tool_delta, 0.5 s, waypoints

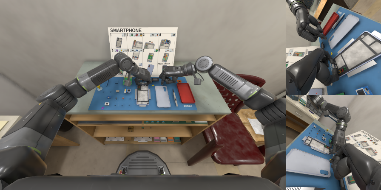R 118 429 415, -33 94 9, -91 -34 24, 0, tips 21 45 80, 17 48 125, 6 44 75, -10 40 66, -23 39 60. L 1 472 450, -6 96 26, -100 -5 -7, 9, tips 18 -29 107, 19 -61 108, 7 -44 67, -10 -42 59, -22 -40 54. Base. Head 0 50. Camera 494, 0 79 61, 100 0 0

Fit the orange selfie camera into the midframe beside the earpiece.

R501501500500500500500t500500500i500500501m500499501r500500500l500500500 L570603468506525498495t500496499i500502499m500500506r500501506l501501505 E499499
